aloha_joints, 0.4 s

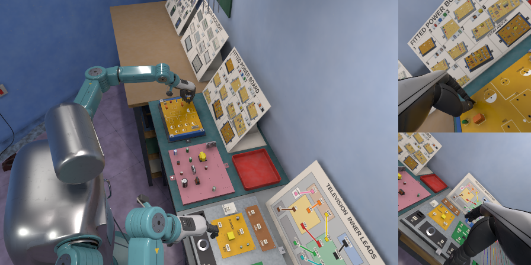R joints 137 65 -73 130 98 -102 65, 403 -252 1120, 0 0 -100, 100 0 0, 96, tips 15 -12 123, 21 106 124, 4 106 125. L joints 95 77 -80 90 74 -52 22, 594 494 905, 8 0 -100, -99 -9 -8, 0, tips 15 -38 123, 16 -53 125, 7 -44 63. Torso joints 196. Base. Camera 318 -536 1916, 20 61 -76, 96 -28 3
[1.655, 1.352, -1.396, 1.566, 1.289, -0.911, 0.386, 0.00, 0.015, -0.038, 0.123, 0.016, -0.053, 0.125, 0.007, -0.044, 0.063, 2.390, 1.138, -1.272, 2.269, 1.711, -1.773, 1.141, 1.00, 0.015, -0.012, 0.123, 0.021, 0.106, 0.124, 0.004, 0.106, 0.125, 0.196, 0.000, 0.000, 0.000]

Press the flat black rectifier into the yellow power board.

[1.659, 1.352, -1.392, 1.569, 1.290, -0.922, 0.387, 0.00, 0.016, -0.047, 0.121, 0.018, -0.044, 0.122, 0.006, -0.044, 0.063, 2.390, 1.138, -1.272, 2.269, 1.711, -1.774, 1.141, 1.00, 0.015, -0.012, 0.123, 0.021, 0.106, 0.124, 0.004, 0.106, 0.125, 0.196, 0.000, 0.000, 0.000]
